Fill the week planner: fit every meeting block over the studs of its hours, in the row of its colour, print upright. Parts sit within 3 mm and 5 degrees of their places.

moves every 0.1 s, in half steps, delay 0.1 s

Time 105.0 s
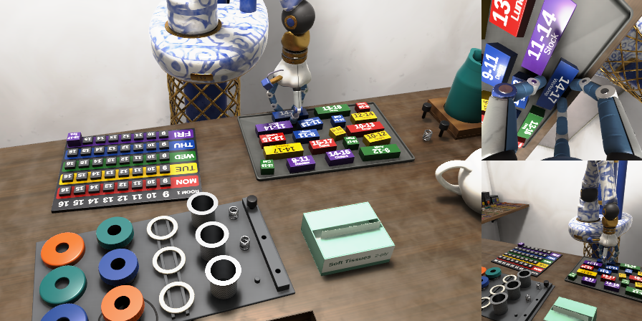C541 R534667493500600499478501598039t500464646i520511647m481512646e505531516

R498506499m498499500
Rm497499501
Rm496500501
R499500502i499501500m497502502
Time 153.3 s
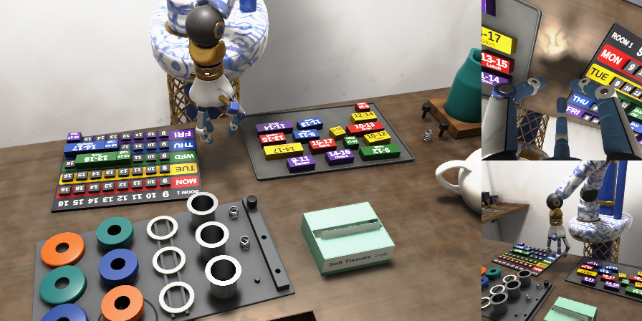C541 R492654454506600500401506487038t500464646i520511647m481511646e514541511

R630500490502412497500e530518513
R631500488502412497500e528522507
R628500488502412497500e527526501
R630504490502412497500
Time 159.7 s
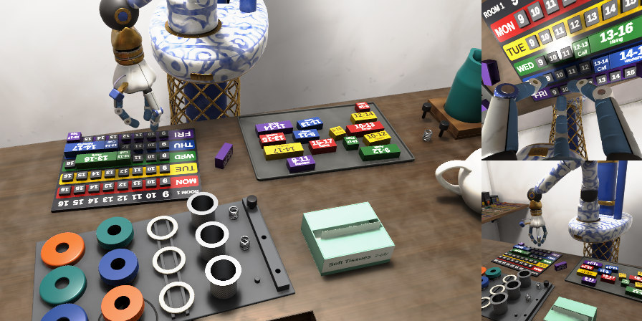C541 R447651461507600494425509566032t500466647i516509646m483509647e497541499

R389522525500570503500
R414524519499554502500
R441522514499538502500
R468518508502522501500
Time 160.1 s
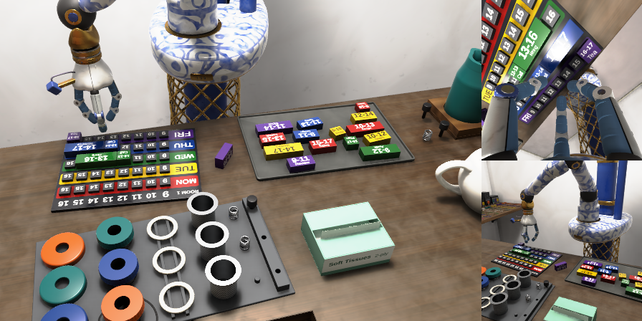C541 R420656468503600491476509597032t500466647i516509646m483509647e484548489

R485514503502508501500
R494508501499502502500
hold
R503500500
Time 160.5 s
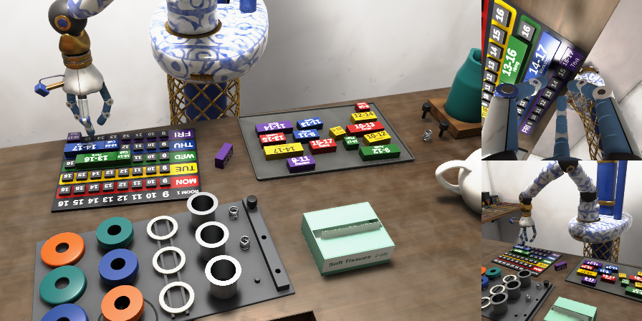C541 R415659469502600491486509599032t500466647i516509646m483509647e481551486

hold
R500500500
hold
hold
R500500500t500489500i494497501m506497501
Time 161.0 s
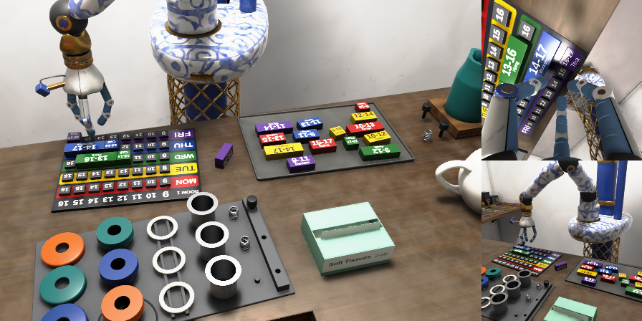C541 R415659469501600491486509599032t500466647i516509646m483509647e481551486

Rt500480501
Rt500480501i494496500m506497500
Rt500481499i496497499m505497499
Rt500485499i497498499
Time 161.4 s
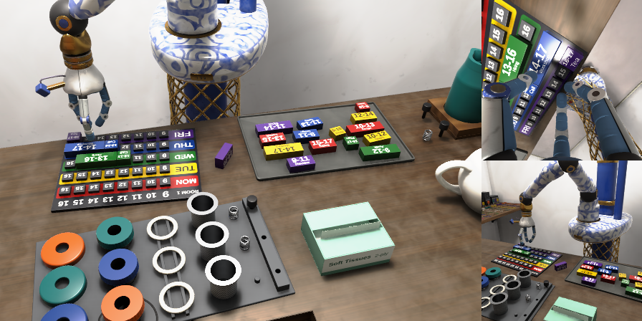C541 R415659469501600491486509599037t500446648i511506647m489506647e481551486

Rt500489499
Rt500492500
Rt500494500
Rt500494500
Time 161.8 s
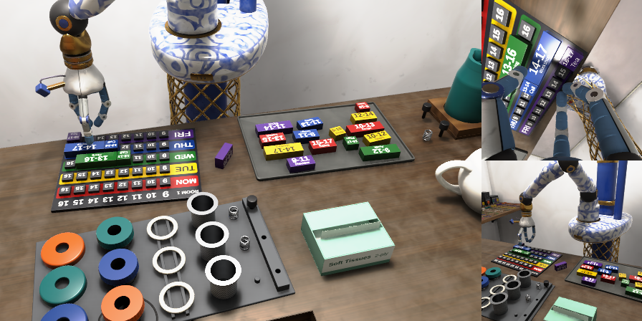C541 R415659469501600491486509599043t500432647i509505647m491505647e481551486

Rt500496500
hold
Rt500499500
R500498500
R500490500
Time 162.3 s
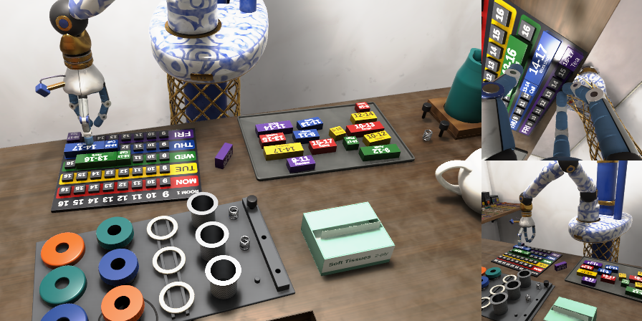C541 R415659469501600491486509599046t500426647i509505647m492505647e481551486

R500482500
R506484499501496498500e508496503
R514490495502486497500e506498502
R533496487505464491500e505496504
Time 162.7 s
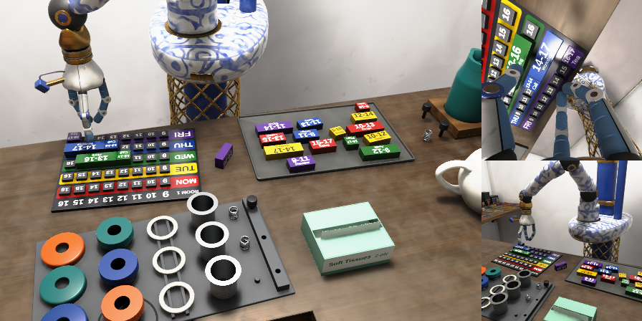C541 R416656469502600492483509598046t500426647i509505647m492505647e482550487

R559500480508440486500e506496505
R578500472512422484500e513500503
R589500468516410482500e521508499
R593500466519406485500e530516498
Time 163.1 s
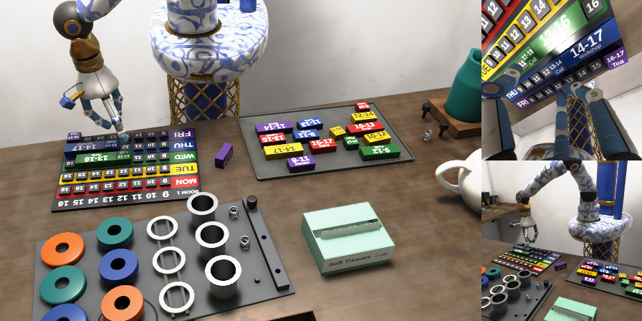C541 R430656464514599503439506579046t500426647i509505647m492505647e484549488

R594500467521406489500e540522498
R597500467522406492500e548526497
R598502465524406496500e556532500
R599502468524408501500e562536505
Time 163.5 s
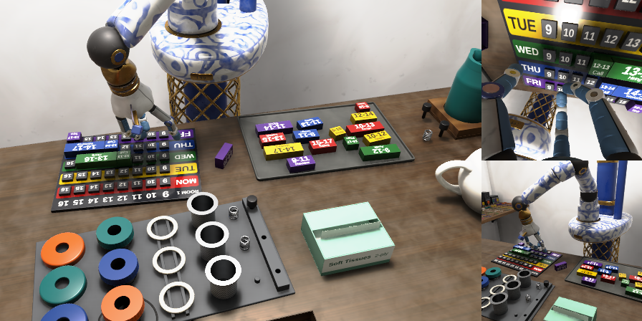C541 R449656457511596527404504527046t500426647i508505647m492505647e493554488

R600502469523408506500e569536513
R597502469523408510500e574538519
R597502469520408513500e578540527
R595504473516412515500e577536537
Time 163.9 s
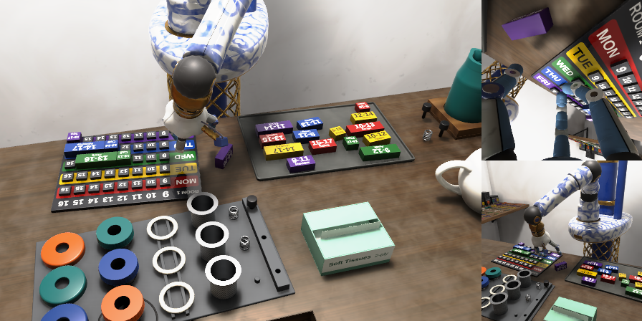C541 R472656449476587542415502448046t500426647i508505647m492505647e509562490

R586506478511420516500
R566512483507436513500
R547516488504456511500
R526516492501474506500
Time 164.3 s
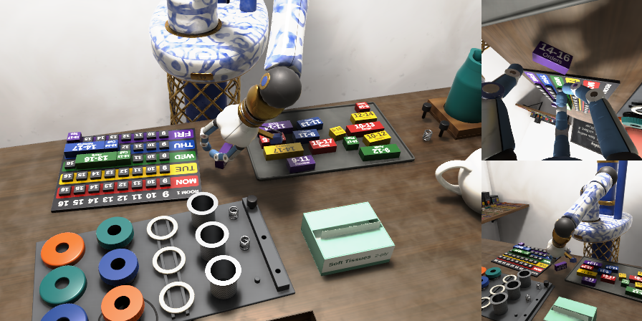C541 R487657444449581529451500413046t500426647i508505647m492505647e524569498

R511514496500490503500
R503508500500498500500
R500504500
hold
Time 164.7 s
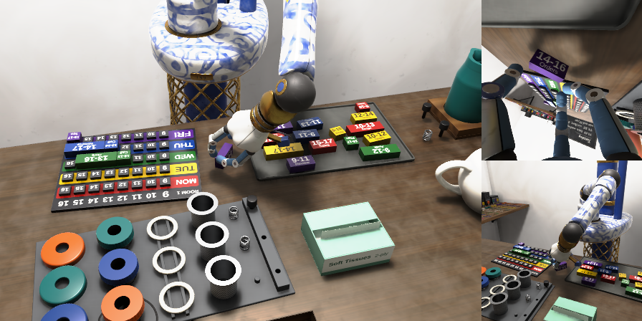C541 R491660443443579523462500407046t500426647i508505647m492505647e527572500

R500500500500500500500
hold
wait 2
R497504500t500498500
R497510500
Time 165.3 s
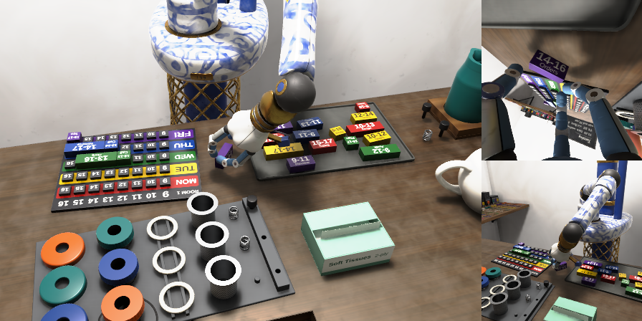C541 R491660443443579523462500407046t500426647i508505647m492505647e527572500

R500518500
R500522500
R500520500
R500516500
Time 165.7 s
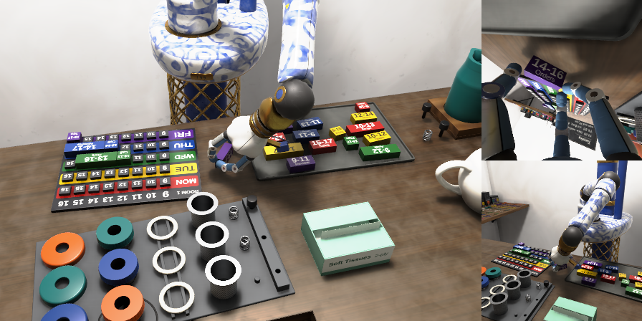C541 R490664443443579523462500407047t500424647i508505647m492505647e527574499

R500512500
R500508500
R500504500
R500502500
